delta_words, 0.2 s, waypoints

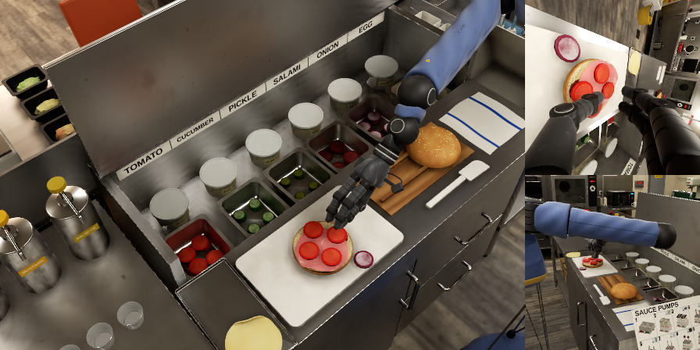R 118 1138 792, -59 62 -52, -46 -79 -41, 28, tips 0 -27 184, 15 25 184, -15 22 183. Base. Camera 1369, -5 77 64, 100 7 0

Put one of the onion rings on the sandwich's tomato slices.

R left 1 tipaway 0 open 125t500438494i500565494m500568495 B500500500
